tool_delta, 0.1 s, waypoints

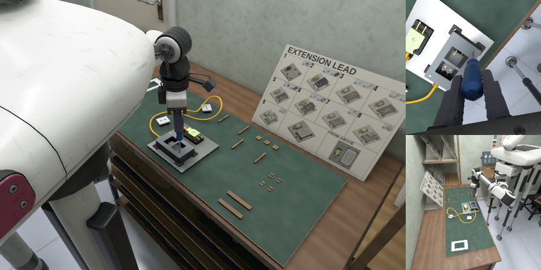R -57 464 586, 1 100 1, 9 1 -100, 22. Base. Camera 636, 2 65 76, 100 -2 0

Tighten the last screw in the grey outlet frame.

R500500497500500487491 B500500500
